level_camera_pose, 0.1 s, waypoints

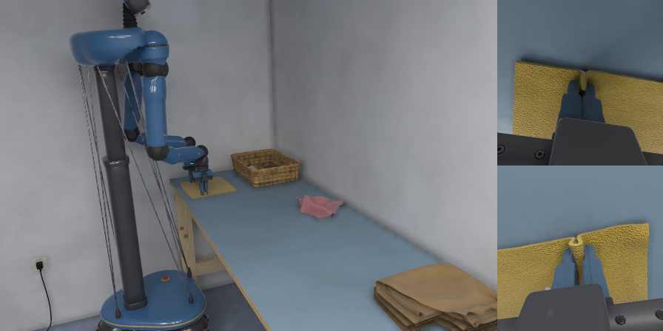R -275 770 2208, 0 100 0, -93 0 -37, 11. L -365 770 2434, 0 100 0, 93 0 37, 5. Base. Camera 788, -1 28 96, 100 5 0
R431693802500600500407500463011 L409693859500600500593500537005 B500500500

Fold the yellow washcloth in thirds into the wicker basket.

R432688803500600500407500463006 L409688860499600500593501537004
